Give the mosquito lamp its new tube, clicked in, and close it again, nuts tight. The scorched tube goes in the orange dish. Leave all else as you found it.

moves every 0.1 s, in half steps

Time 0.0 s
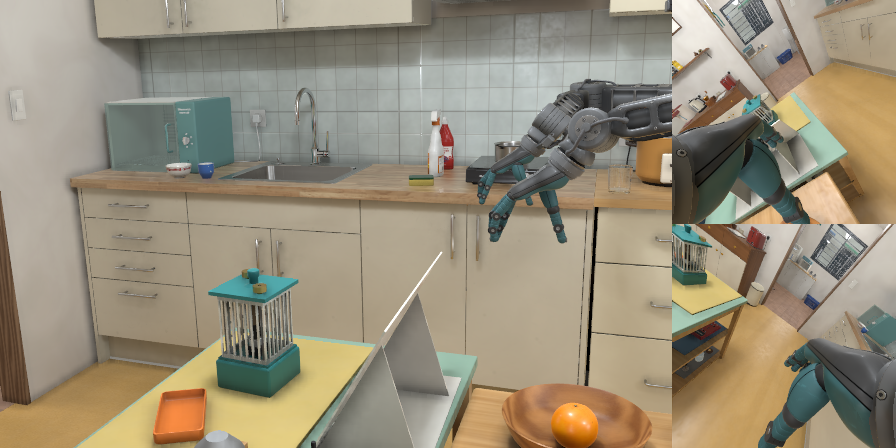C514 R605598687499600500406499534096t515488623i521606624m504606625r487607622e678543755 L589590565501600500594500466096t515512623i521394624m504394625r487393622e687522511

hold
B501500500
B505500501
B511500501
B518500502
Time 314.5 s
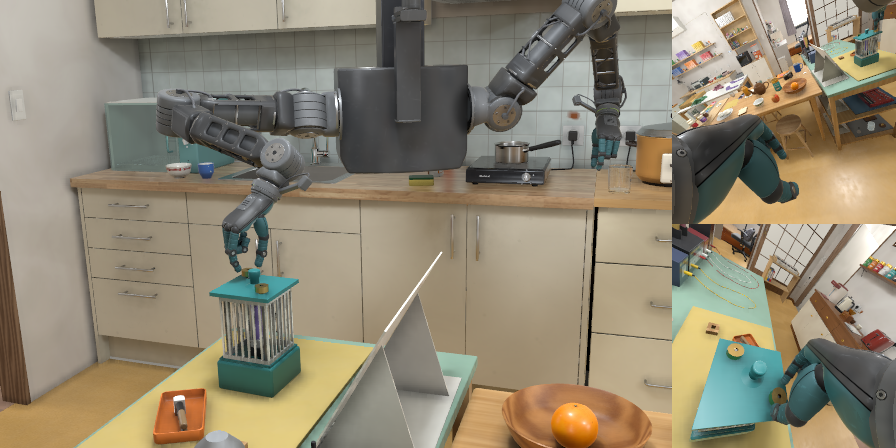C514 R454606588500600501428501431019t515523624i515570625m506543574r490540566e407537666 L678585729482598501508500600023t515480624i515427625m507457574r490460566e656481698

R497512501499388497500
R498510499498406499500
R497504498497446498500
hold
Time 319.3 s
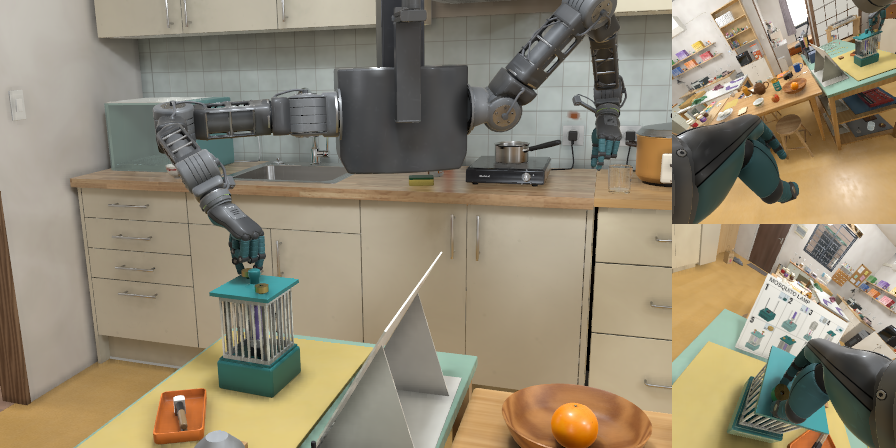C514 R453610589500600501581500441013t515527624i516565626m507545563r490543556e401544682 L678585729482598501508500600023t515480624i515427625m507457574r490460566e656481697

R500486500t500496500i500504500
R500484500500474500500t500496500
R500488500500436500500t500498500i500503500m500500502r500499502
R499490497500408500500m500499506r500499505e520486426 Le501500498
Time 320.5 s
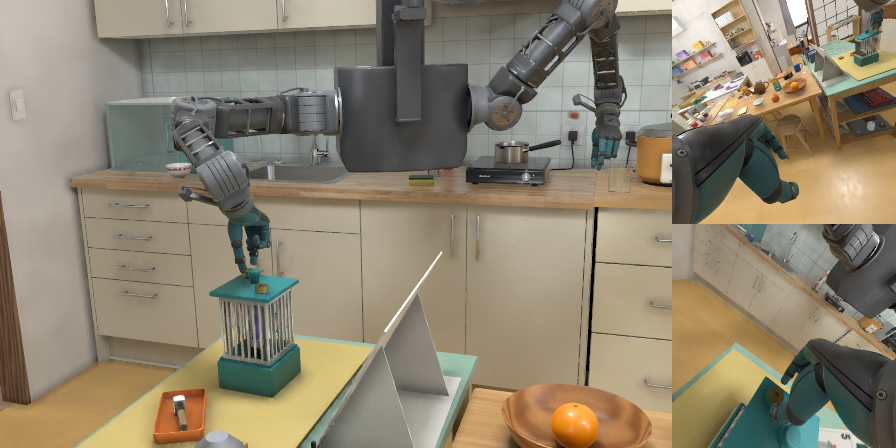C514 R453606589501600500522500598019t515523624i516571626m507543574r490540566e421540644 L678585729482598501508500600023t515480624i515427625m507457574r490460566e657480697

R500504500499378502500e533478468
R500502500499378502500e524466479
R498500499499380502500
R497500501502380501500e495476509
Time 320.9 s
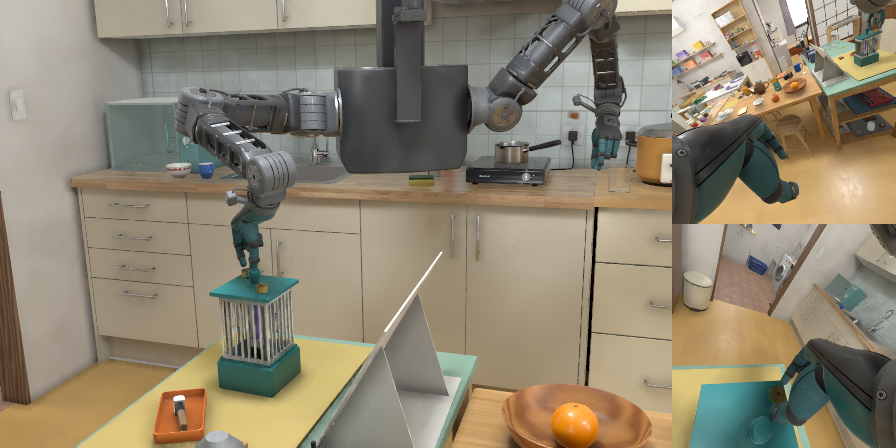C514 R454606588500600500440500580019t515523624i516571626m507543574r490540566e425535640 L678585729482598501508500600023t515480624i515427625m507457574r490460566e656481697

R497502501502380501500
R498500499500378500500
R500502500501378498500
R499502502501380498500
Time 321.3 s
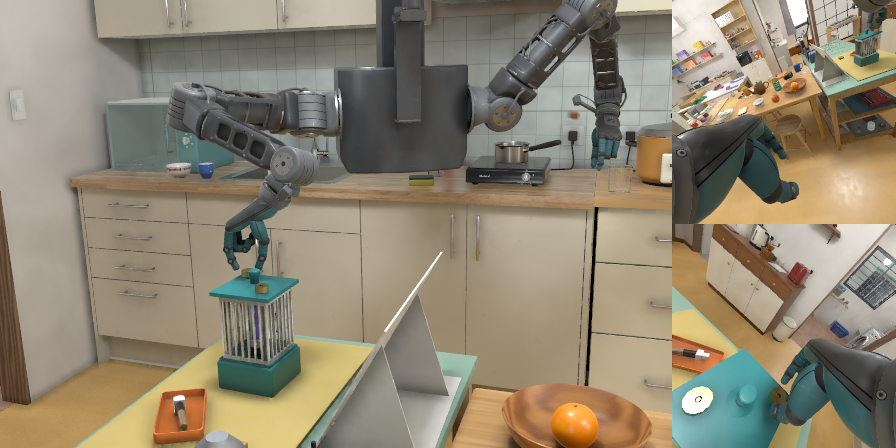C514 R453607588500600501400500506019t515523624i516571626m507543574r490540566e420532646 L678585729482598501508500600023t515480624i515427625m507457574r490460566e656481697

R500502500499380497500
R500502500499380497500
R500504500499380497500
R499508502499380497500
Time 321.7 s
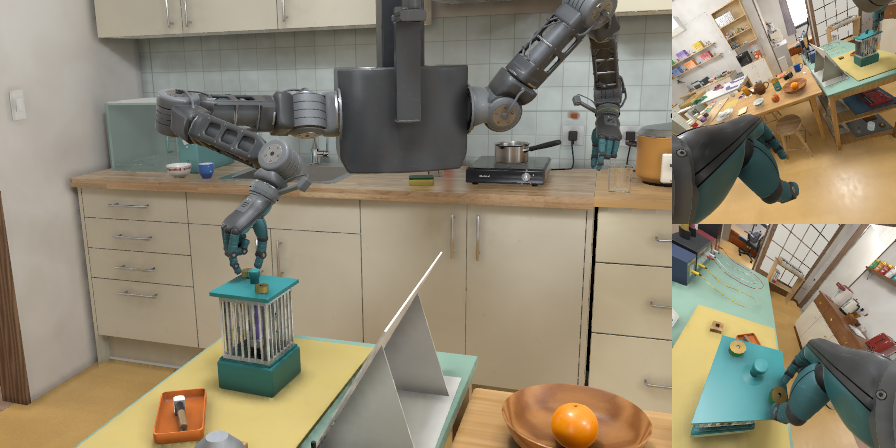C514 R454607588500600501430501428019t515523624i516571626m507543574r490540566e408536664 L677585729482598501508500600023t515480624i515427625m507457574r490460566e656481697

R499510502499386497500
R497512501498396499500
R497506498497432498500
hold
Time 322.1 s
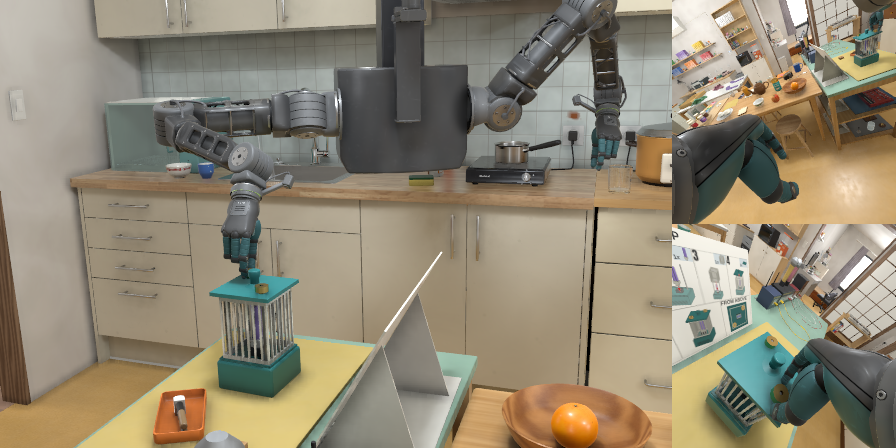C514 R454609589499600500484500401019t515523624i516571626m507543574r490540566e401544682 L677585729482598501508500600023t515480624i515427625m507457574r490460566e656481697

hold
hold
hold
R500506500t500505500i500494499
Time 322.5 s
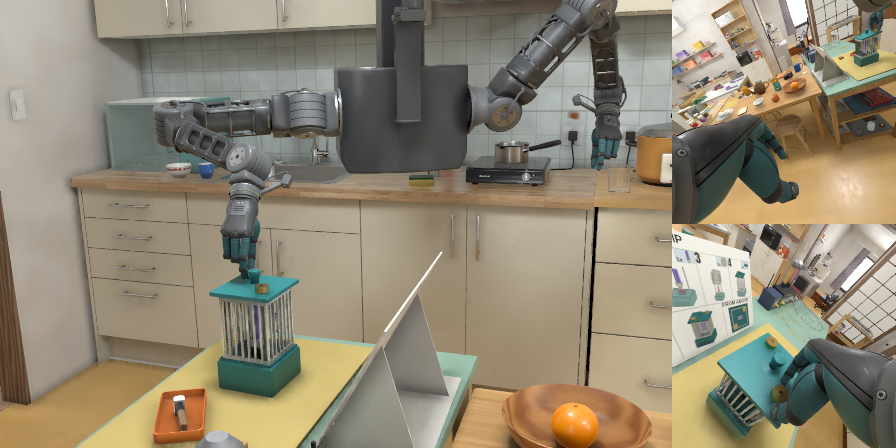C514 R453609589500600500484500401019t515523624i516571626m507543574r490540566e401544683 L677585729482598501508500600023t515480624i515427625m507457574r490460566e656481697

R501508498
R501506498t500505500i500494500
Rt500499500i500496500
Ri500496500
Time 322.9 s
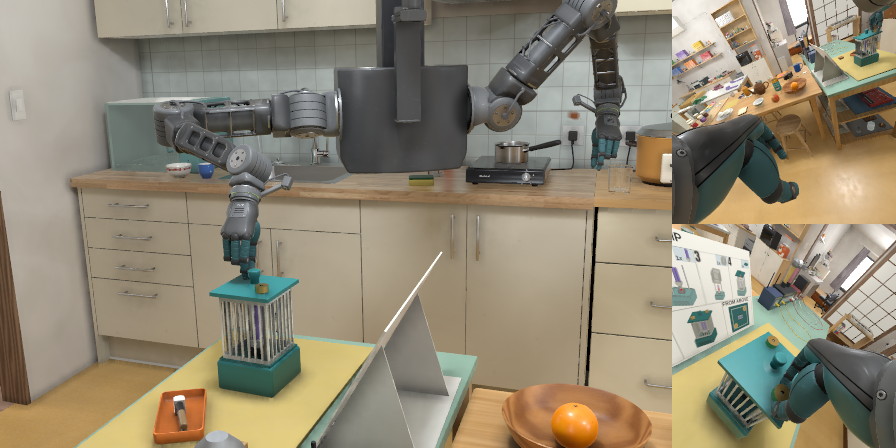C514 R453610588500600500483500401013t515526625i516564626m507543574r490540566e401544682 L677585729482598501508500600023t515480624i515427625m507457574r490460566e656481697

R498500499500506500500t500504499i500497499
R500502500500540500500t501511498i501494498m500500498r500500498
R500502500500576500500t501512498i501493498m500500497r500500497
R500500500502602501500t500507499i500496499m500500497e527482407
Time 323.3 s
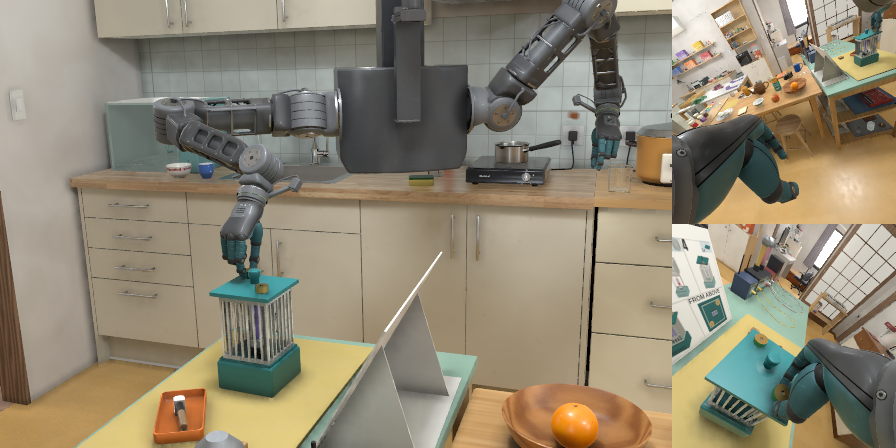C514 R453610588501600500450501413011t514527624i516564625m507544572r490540564e403542676 L677585729482598501508500600023t515480624i515427625m507457574r490460566e656481697

R500500500502614501500t501507498i500494498m500500497r500500497
R500502500501620503500t502509498i501493498m500500497r500500497
R500500500501622503500t502510498i501492498m500500497e562478391
R500500500501622503500t503512497i501491497m500500497r500500497
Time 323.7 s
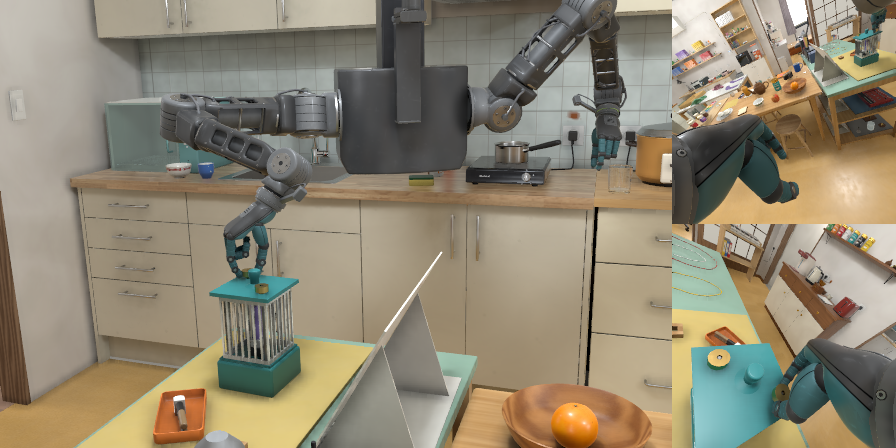C514 R453610588501600500402501480011t514528624i516564625m507544568r490540561e412539655 L677585729482598501508500600023t515480624i515427625m507457574r490460566e656481697

R500500500502622504500t503513497i501489497m500500497
R500500500503622502500m500500497r500501497e552498436
R500500500502622501500m500500497e547484449
R500500500502624501500i502488497r500501498
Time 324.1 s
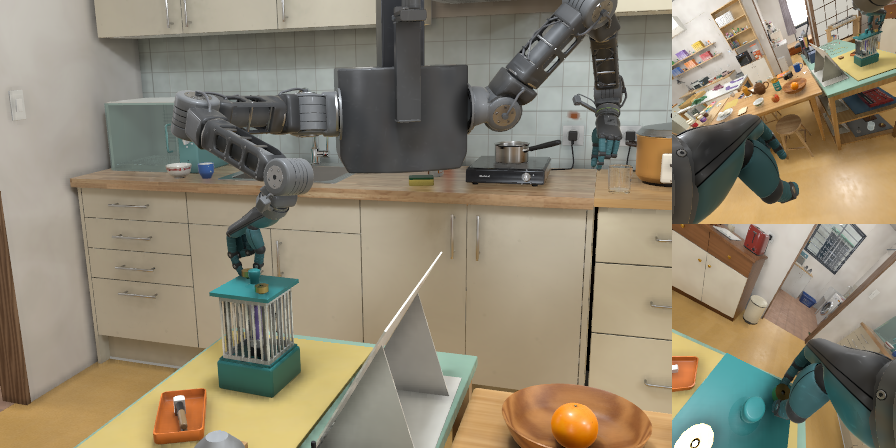C514 R453610589500600500421501561011t514528624i515564625m507544565r490541557e422537642 L678585729482598501508500600023t515480624i515427625m507457574r490460566e656481697

R500498500502624501500m500501498r500501499
R500500500502622501500
R501500498502622501500r500501499e495514504
R501500498500622500500 Le500500500
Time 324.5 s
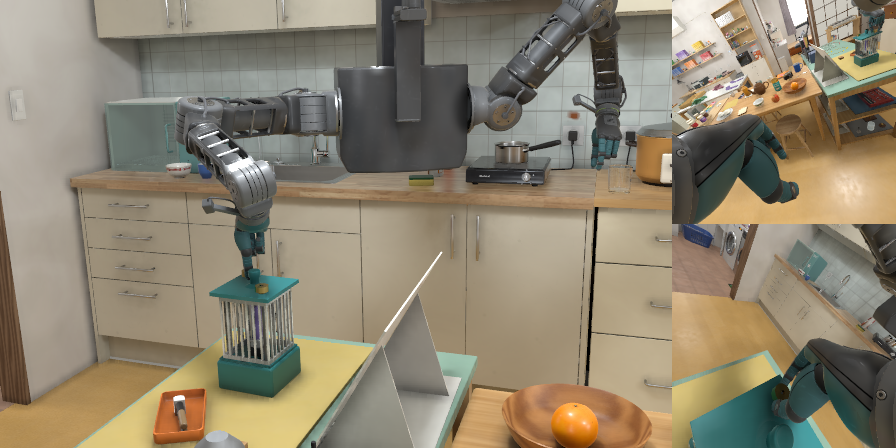C514 R453610589500600500495500600011t515529624i515564626m507545563r490542556e424540640 L678585729482598501508500600023t515480624i515427625m507457574r490460566e657480697

R500500500500622500500e469508533 Le497502501
R500500500500622500500
R500500500500624500500
R500500500498624499500
